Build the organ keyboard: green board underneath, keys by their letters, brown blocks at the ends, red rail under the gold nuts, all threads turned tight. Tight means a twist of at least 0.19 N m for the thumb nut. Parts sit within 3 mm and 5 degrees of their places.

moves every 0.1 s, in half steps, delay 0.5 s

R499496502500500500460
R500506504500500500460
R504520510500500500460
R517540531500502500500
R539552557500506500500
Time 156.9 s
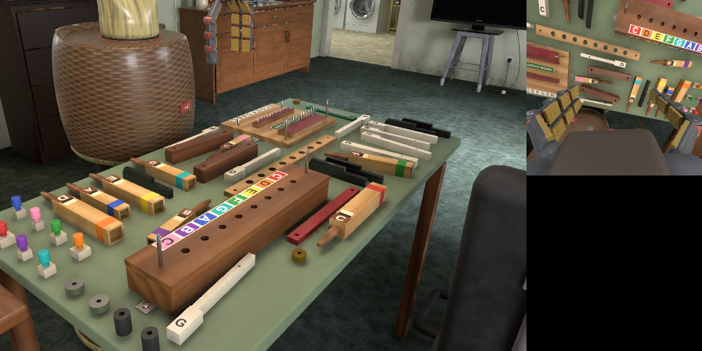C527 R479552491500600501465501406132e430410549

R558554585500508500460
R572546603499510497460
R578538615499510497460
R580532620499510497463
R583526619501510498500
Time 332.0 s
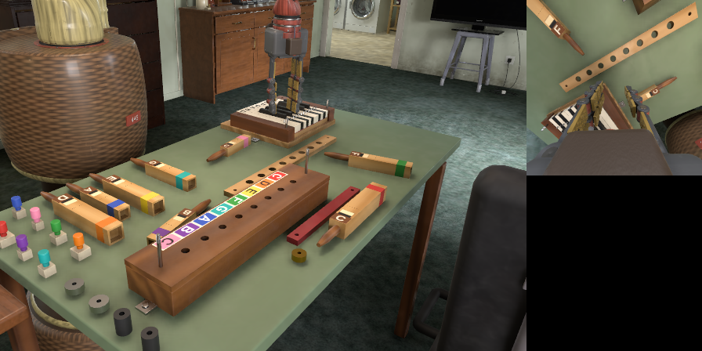C527 R514584515499600501407500464052e444437532

R553494379498560499500
R554496380496560498500
R552506385497558497500
R547522396497552497500
R528554434499534497500
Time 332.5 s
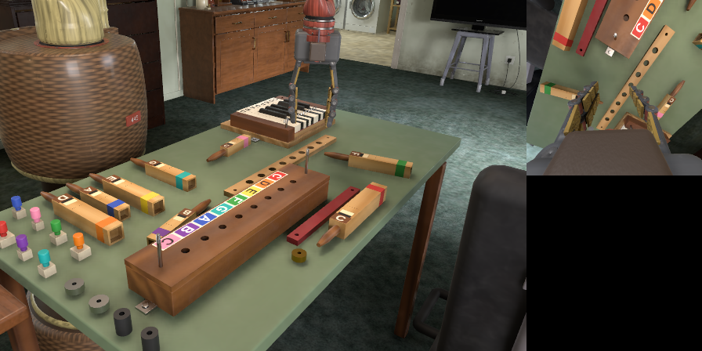C527 R528581484499600501402499517063e451448517

R510578476
R499572502
R500546506
R500518504
R496506505
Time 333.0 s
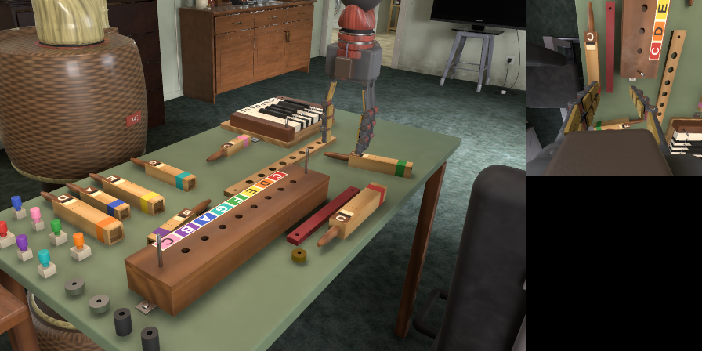C527 R541586458499600501419499559063e459466503

hold
R497498501
hold
R499498502498500499464
R500498504497500497500
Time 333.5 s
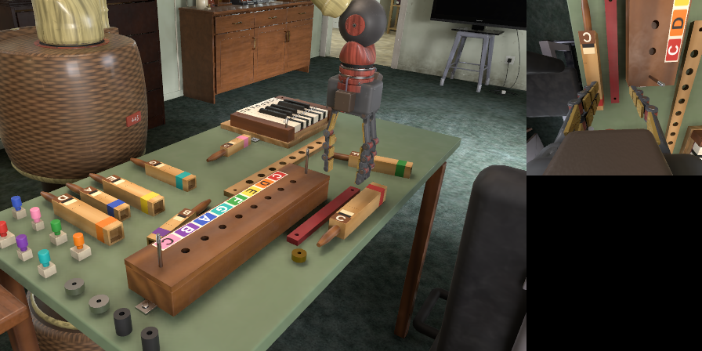C527 R541597458500600500420500559063e461473502

R501498509494500493500
R501498509493500491500
R501500509493500491500
R501504507495500491500
R502506505496500494500
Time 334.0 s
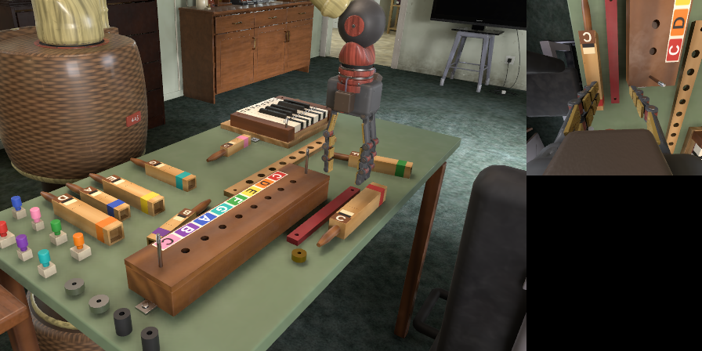C527 R541598458501600499420501559063e461472502

R500510504497500497500
R499514502
R497520501
R497526501
R497526501
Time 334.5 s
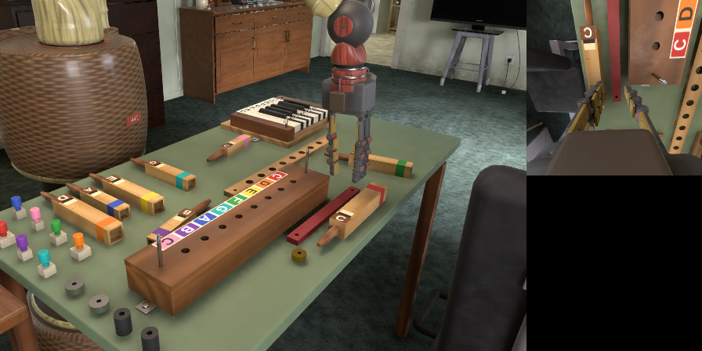C527 R542599460508600494420510559033e460469504

R497528501
R497526501
R497524501
R497520501
R500512500502500501500
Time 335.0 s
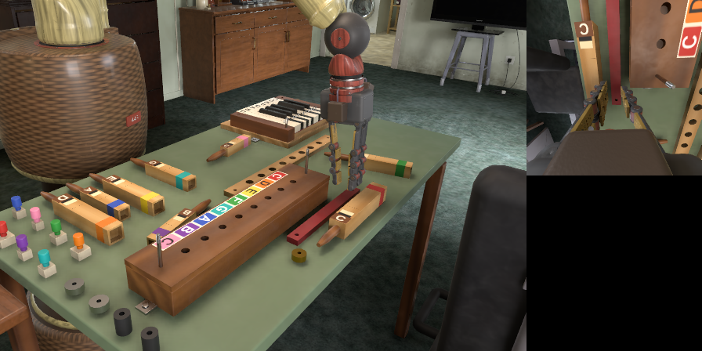C527 R542605460509599494420511559027e460472504

R498504499504500506500
R497500501509500510500
R497498501510500513500
R497496501507500509500
hold
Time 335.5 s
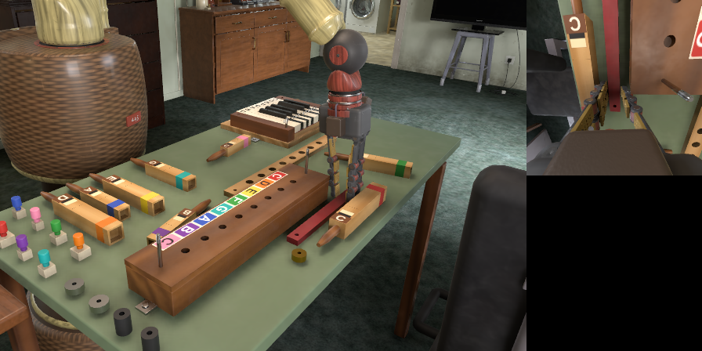C527 R542612460508600494420510559027e462477503

hold
R497496503500500500488
hold
hold
R498496499
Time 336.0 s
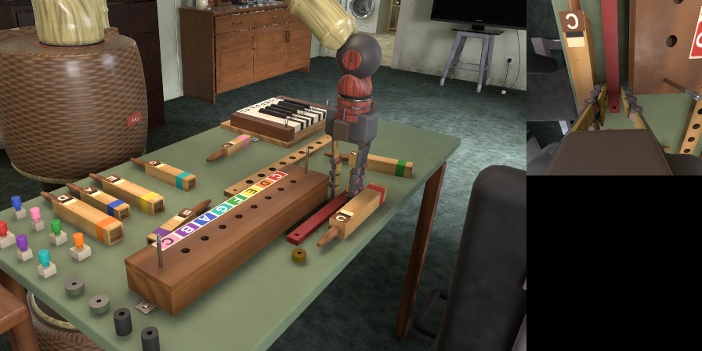C527 R542612460500600500420500559027e464482501

hold
hold
hold
hold
R497496501500500500490
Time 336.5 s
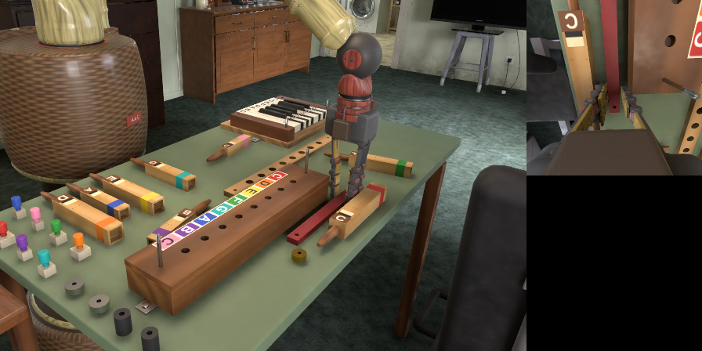C527 R542612460500600500420500559024e464483501

hold
hold
hold
hold
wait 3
R498496504
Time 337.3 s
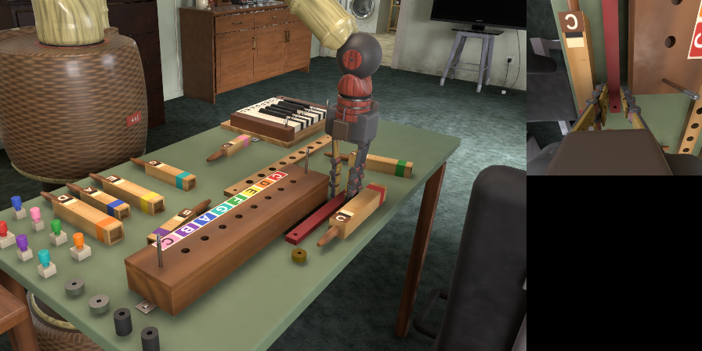C527 R542612460500600500420500559023e464483501

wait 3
R497480501
R497460501
R497424501
R496398500
R497372501
R497370512
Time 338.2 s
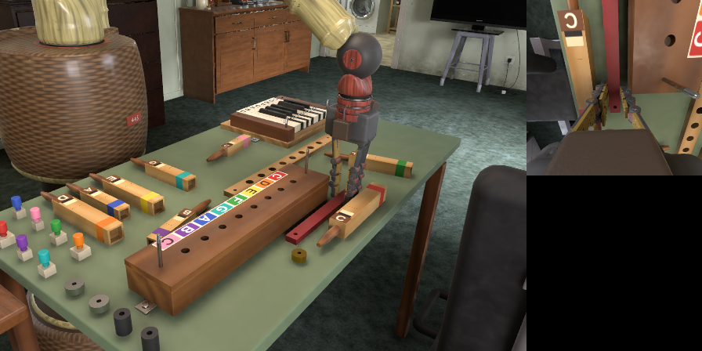C527 R542612460500600500420500559023e464482502

R500398558
R501440607
R501474639503500503500
R503484644
R501492643504500502500
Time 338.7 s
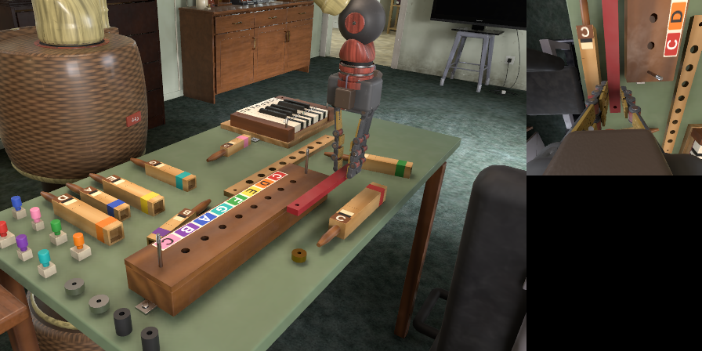C527 R542590460501600500420501559023e459465504

R499492643504500500500
R497496642
R500496641504500500500
R500502641
R501502639504500502500
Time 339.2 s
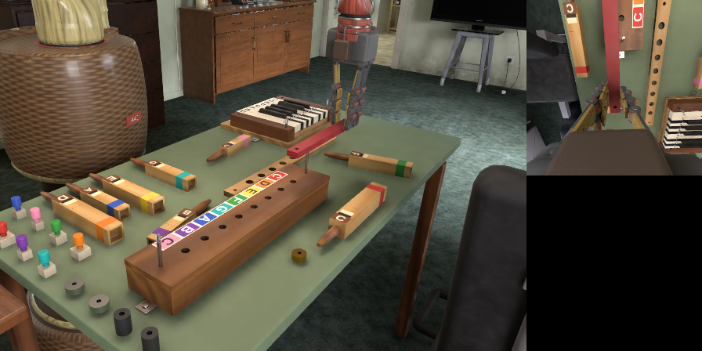C527 R542579485500600500420499559023e458454517

R501504639
R499508638504500500500
R498512640504500500500
R500516636
R500524626
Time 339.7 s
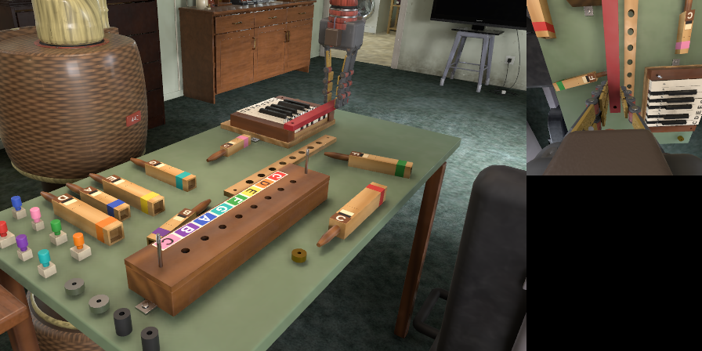C527 R542579520500600502420498560023e457447535

R499530606504500502500
R499530571
R500524537503500499500
R497514512
hold
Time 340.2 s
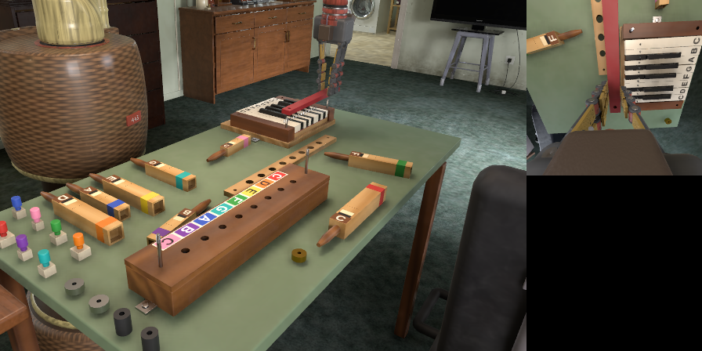C527 R542583559499600504420497560023e459448555

hold
hold
hold
hold
R497496497
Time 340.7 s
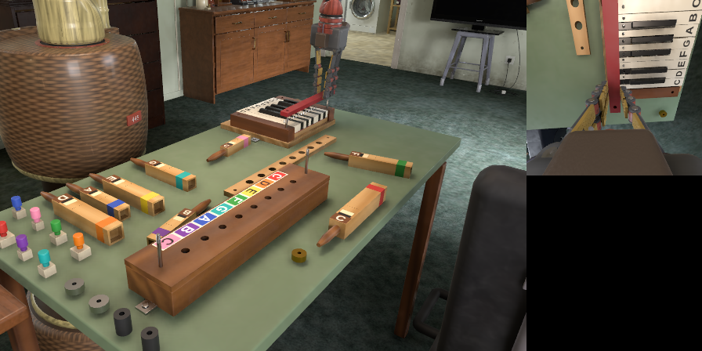C527 R542590572498600505420496560023e461452560

R497496497
hold
hold
R498500499
R498506499
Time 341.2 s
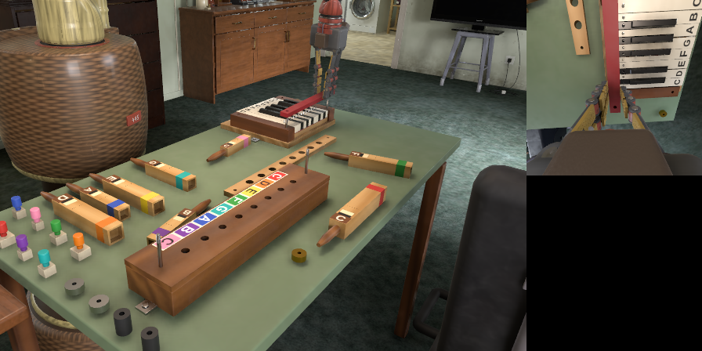C527 R542589572498600505420496559023e461452560

R496512498
R496514498
R497514497
R499514497
R498514499
R498514499
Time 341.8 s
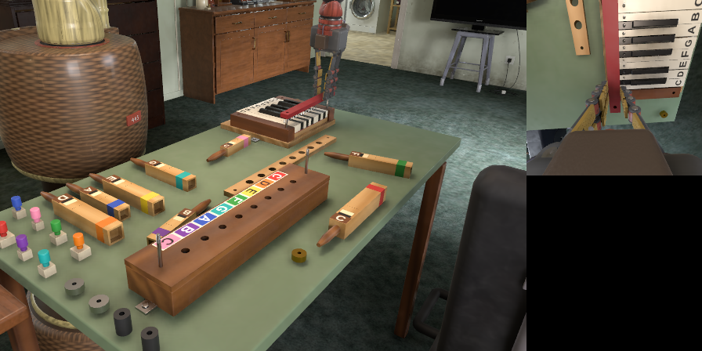C527 R542591572498600505420496559023e462453560

R498514499498500499500
R497514501494500498500
R497512501492500499500
R497508501494500500500
R497504501496500500500
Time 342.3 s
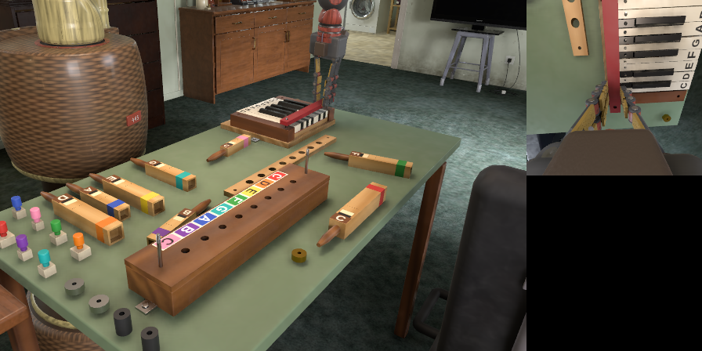C527 R542595572498600505420496559023e463456560

hold
R496496498501500498500
hold
hold
R498496499500500500510
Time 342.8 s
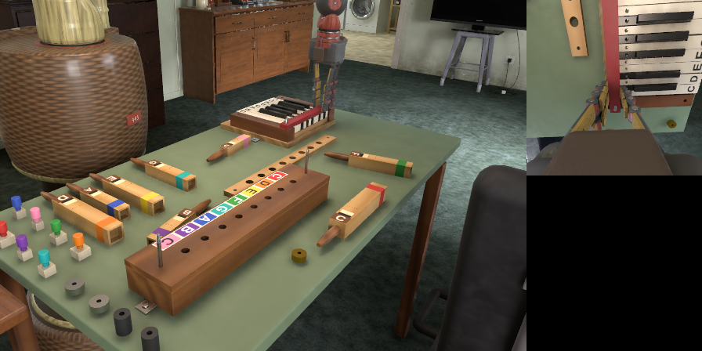C527 R541599572499600500420499560023e464458562

R498496499500500500506
hold
hold
hold
hold
hold
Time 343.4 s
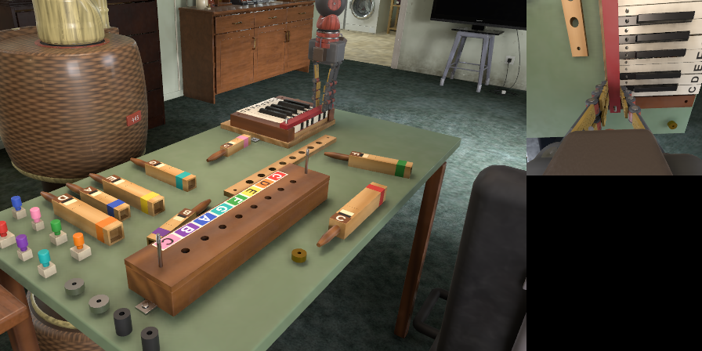C527 R541599572499600500420499559023e464458562

hold
R496482498
R496466500500498500500
R495450513501480498500
R490448528500458500540
R487458547500428500540
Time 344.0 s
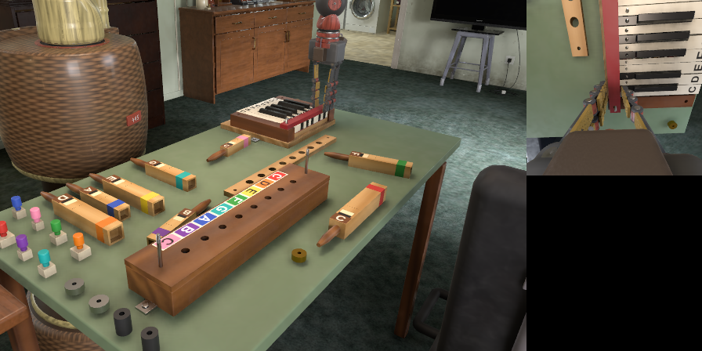C527 R541599572499600500420499559029e464458562

R485476561500406500540
R485490567500394500540
R487494568500392500540
R485496567500394500540
R483496567500394500535
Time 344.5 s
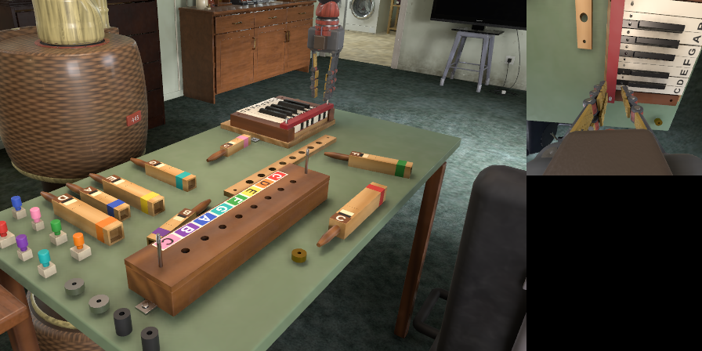C527 R540590577500600500407500536029e460452565

R483496567500392500500
R483498567500392500500
R485502567500394500500
R485504567500394500500
R485504567500392500500
